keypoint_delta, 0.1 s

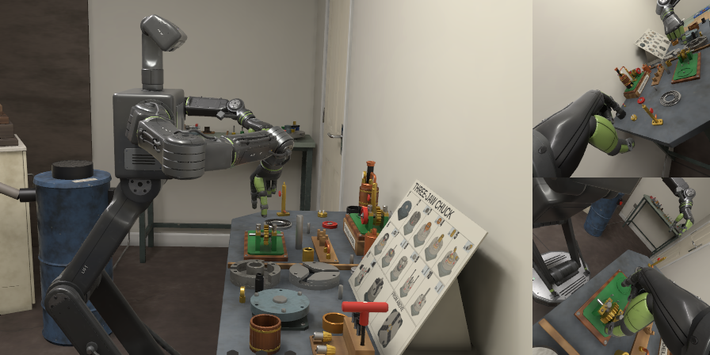R -8 409 1522, 0 100 -1, -28 1 96, 54, tips 15 0 124, 15 94 127, 6 43 75, -10 40 66, -22 39 60. L 3 340 2063, 28 91 -30, -63 41 66, 35, tips 15 -13 125, 15 -81 126, 6 -43 74, -10 -40 66, -21 -39 60. Base. Camera 546, 1 21 98, 100 -3 0

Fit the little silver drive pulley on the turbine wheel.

R514476493494499511516500490t500513500i500496498m500499500r500499500l500500500 L500500500502498498497502504t500500500i500500500m500500500r500500500l500500500 B500500500
